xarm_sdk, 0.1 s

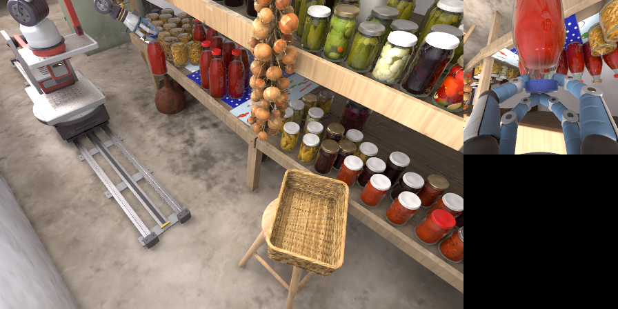R 699 422 338, 42 66 -62, -84 54 0, 31, tips 19 -23 146, 18 25 146, -18 2 146, -18 -7 146. Base. Camera 1992 -208 959, -50 45 -74, 66 75 0
arm.set_servo_cartesian([699.2, 422.0, 338.3, -179.7, 51.6, -122.2])
arm.set_gripper_position(212)
arm.move_thumb(18.8, -22.7, 145.6)
arm.move_index(18.4, 24.8, 146.1)
arm.move_middle(-18.4, 2.5, 145.8)
arm.move_ring(-18.4, -6.6, 145.7)
base.move(0.0, 0.0, 0.0)

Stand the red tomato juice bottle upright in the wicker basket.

arm.set_servo_cartesian([698.8, 421.5, 341.0, -179.5, 51.4, -122.0])
arm.set_gripper_position(114)
arm.move_thumb(18.6, 6.5, 131.9)
arm.move_index(20.4, -19.2, 121.1)
arm.move_middle(-18.4, -38.3, 113.0)
arm.move_ring(-18.4, 34.2, 114.8)
base.move(35.1, 1.3, -0.6)
